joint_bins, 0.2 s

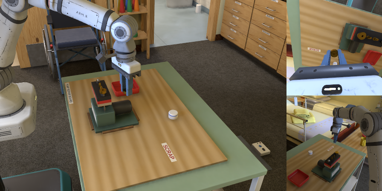R joints 34 27 81 0 72 -54, 540 -322 219, -1 0 -100, -35 94 0, 23. Torso joints 461. Base. Camera 367 -1162 746, 23 81 -54, 96 -27 0

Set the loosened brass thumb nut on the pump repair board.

132 140 123 129 122 168 0 128 128 128 128
